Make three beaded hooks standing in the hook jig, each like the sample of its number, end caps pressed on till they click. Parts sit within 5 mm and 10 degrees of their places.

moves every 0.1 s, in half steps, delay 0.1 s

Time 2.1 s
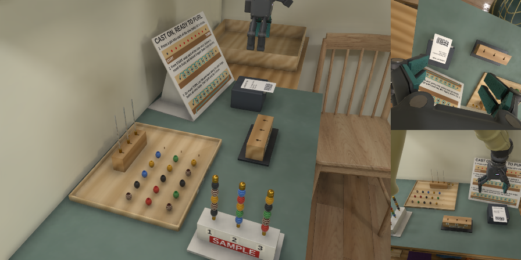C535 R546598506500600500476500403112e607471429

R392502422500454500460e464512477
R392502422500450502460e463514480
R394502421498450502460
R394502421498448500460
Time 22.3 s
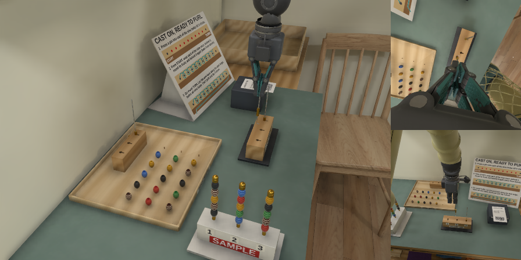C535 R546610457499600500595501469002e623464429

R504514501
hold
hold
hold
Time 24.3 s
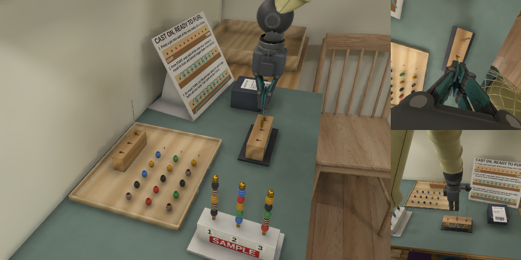C535 R548621458500600500595500469002e617467432

R500510498
R500508498
R500510500
R500510500
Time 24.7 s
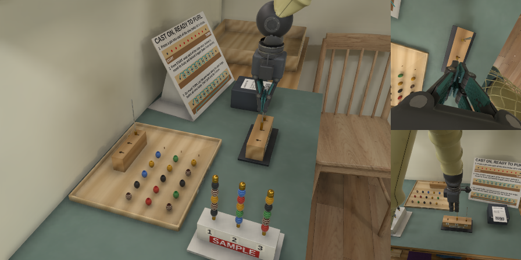C535 R548623458500600500595500469002e615468433

R500510500
R500510498
R502510498
R500508500
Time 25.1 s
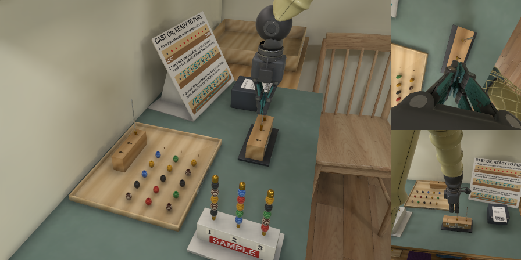C535 R548625458500600500595500469002e614470434

R500508500
R500510500
R500500500
hold
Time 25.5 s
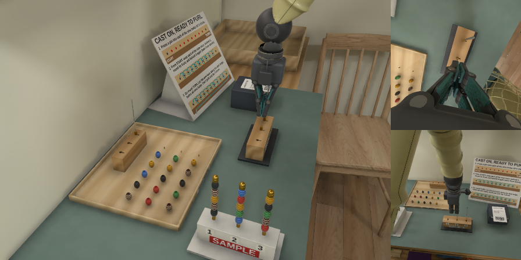C535 R548627458500600500595500469002e613470434

R500500500
hold
hold
hold
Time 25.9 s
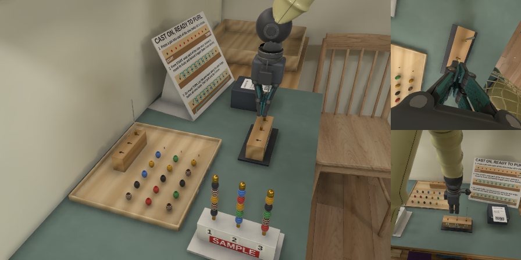C535 R548626458500600500595500469002e613470434

R500500500500500500512
hold
hold
hold
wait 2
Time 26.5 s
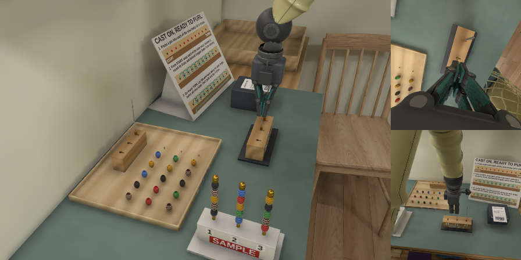C535 R548626458500600500595500469002e613470434

hold
hold
hold
hold
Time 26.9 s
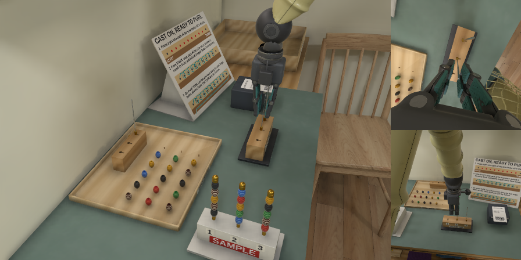C535 R548627458500600500595500469018e613470434

hold
R500476498
R500450498
R499422496
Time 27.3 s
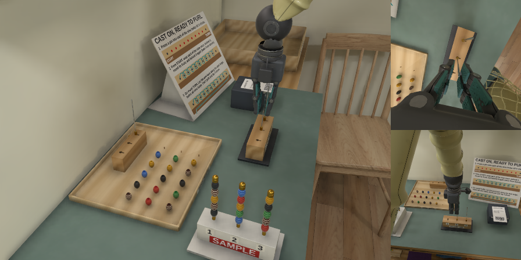C535 R548623458500600500595500469018e614469434

R494406493
R481414488
R467436483
R446468477
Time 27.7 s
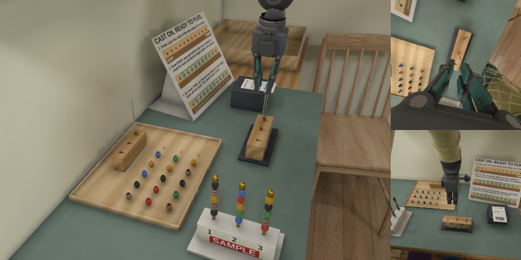C535 R546605456500600500595500469018e625462428

R424492474
R398504482e423526485
R377504491
R368502497
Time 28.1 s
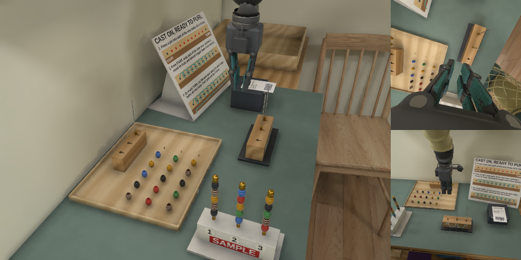C535 R527603452500600500595500469018e615465424

R367502501
R367500503
R366500504
R366502504
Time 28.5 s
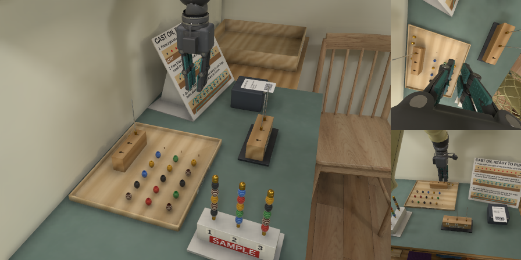C535 R497603452501600500595499468018e595476425

R368502505
R374502504
R384502504e423576486
R404506503e433570486
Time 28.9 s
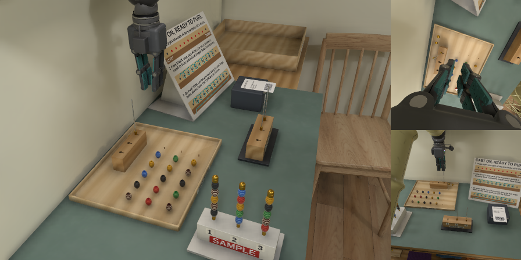C535 R469603453501600499595499468018e576493424

R427510502e452560494
R457516501
R484518504
R498512502
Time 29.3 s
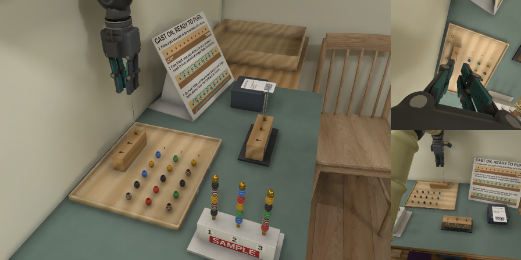C535 R455606453501600499595499468018e564506423

hold
hold
hold
R498516500500502500500
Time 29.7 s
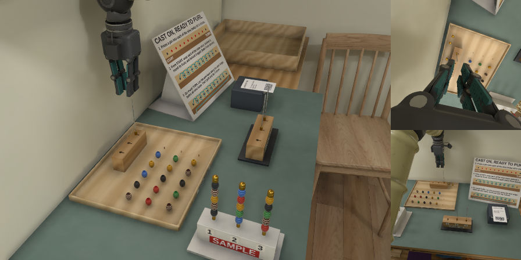C535 R455607453500600500595500468018e564507423

R498536500
R498556500
R500566500
R500564498
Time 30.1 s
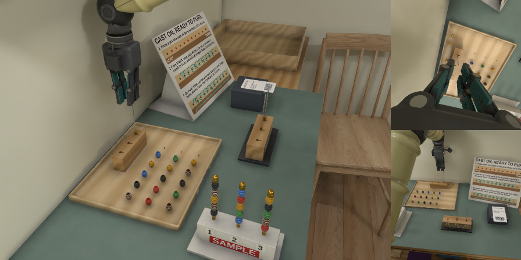C535 R455616453501600500595499468018e562511424

R502554498
R502538500
R500522500
R500510500
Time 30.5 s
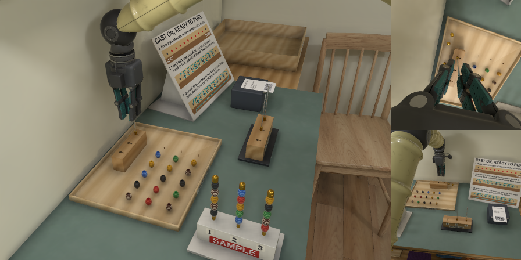C535 R455627453500600500595499468018e559516425

hold
hold
hold
R500500498500500500482
hold
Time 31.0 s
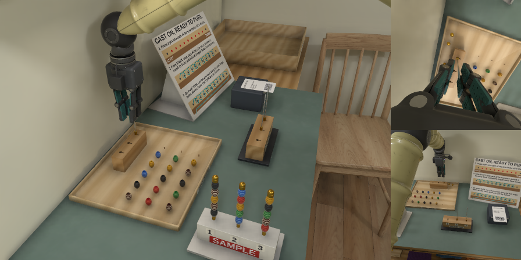C535 R455628453500600500595500468018e559517425

hold
hold
R502486500
R500466500
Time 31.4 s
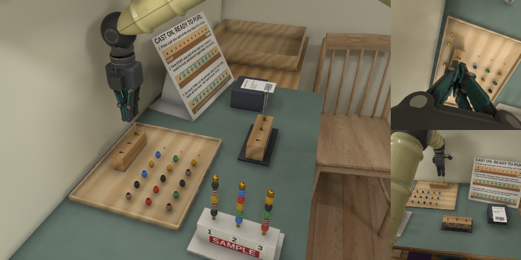C535 R455628453500600500595500468002e559517425

R500440500
R502418500
R504414499
R508428498
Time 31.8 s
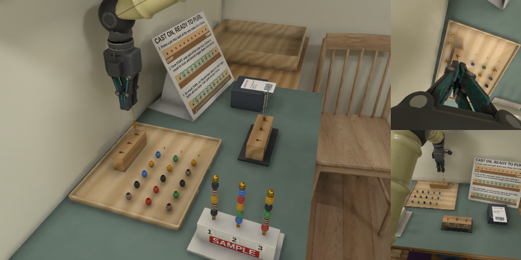C535 R455616453500600500595500468002e562511424

R528450498
R562468494
R596482491
R618494488
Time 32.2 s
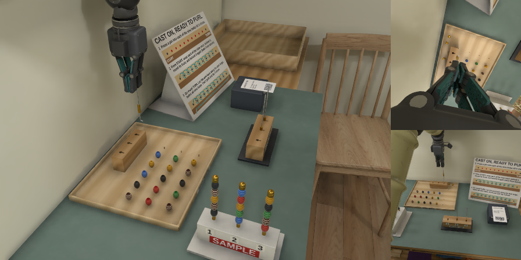C535 R462604453500600500595500468002e570500423

R626506488e579420495
R626510488
R628510486
R630510485
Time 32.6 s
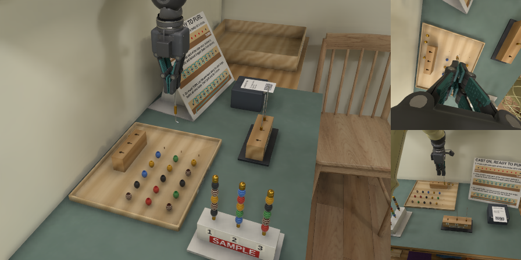C535 R489605450499600500595501468002e587482423

R630512487
R629512490
R624510488
R620510487e565460489
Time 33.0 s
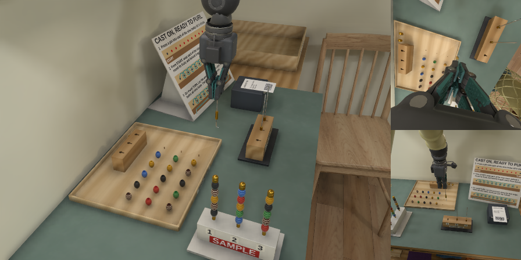C535 R518607447499600500595501468002e605470423

R604512489
R580514492
R552518494
R526522498
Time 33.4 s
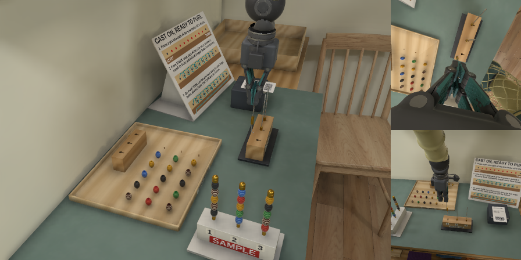C535 R540610445499600500595501468002e618462422

R508518498
hold
hold
hold
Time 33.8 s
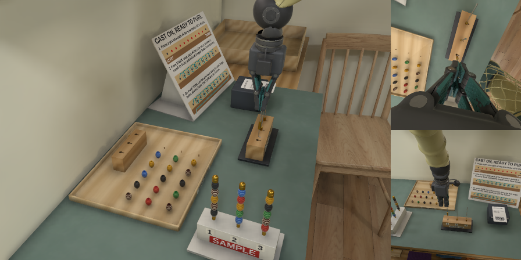C535 R544613445500600500595500468002e617463423

R500502500
R498504498
R498506498
R498508498
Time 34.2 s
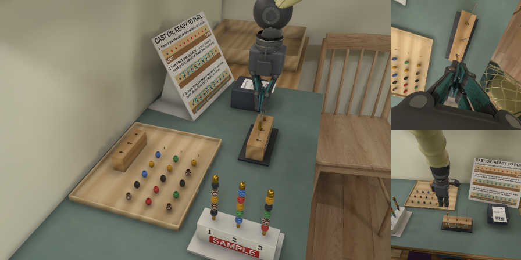C535 R544614445500600500595500468002e617463423

R500510500
R500510500
R500510500
R500510500
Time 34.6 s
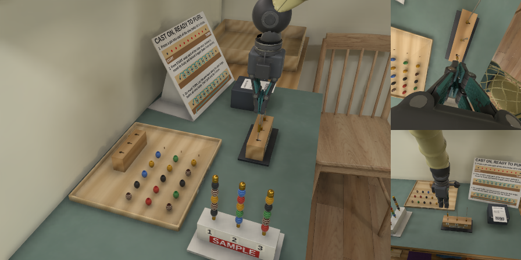C535 R544616445500600500595500468002e615464423

R500510498
R500510498
R500510500
R500510500
